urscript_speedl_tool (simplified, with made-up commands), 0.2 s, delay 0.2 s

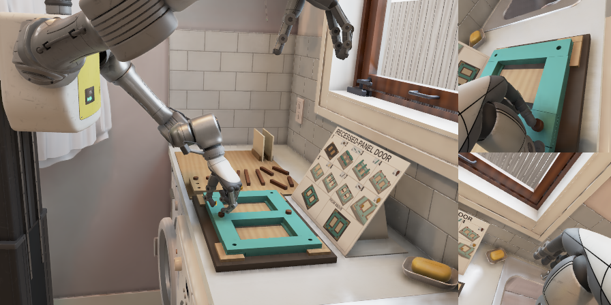R 156 32 839, 0 100 0, 100 0 -5, 104, tips 9 -10 133, 25 112 135, 7 113 135, -11 113 131. L -9 497 1116, -17 98 11, -81 -21 54, 12, tips 16 -31 122, 18 -70 123, 7 -47 79, -11 -43 71. Base. Camera 560, 1 28 96, 100 -5 0

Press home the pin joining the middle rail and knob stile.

right: speedl(in_tool([0.000, 0.000, 0.000, 0.00, 0.00, 0.00]), a=5)
right: rq_move(0)
right: set_thumb([0.000, 0.000, 0.000])
right: set_index([0.000, 0.000, 0.000])
right: set_middle([0.000, 0.000, 0.000])
right: set_ring([0.000, 0.000, 0.000])
left: speedl(in_tool([0.000, -0.005, 0.042, 0.00, 0.00, 0.00]), a=5)
left: rq_move(225)
left: set_thumb([0.000, 0.000, 0.000])
left: set_index([-0.003, -0.005, 0.005])
left: set_middle([0.000, 0.000, 0.000])
left: set_ring([0.000, 0.000, 0.000])
set_base([0.000, 0.000, 0.00])
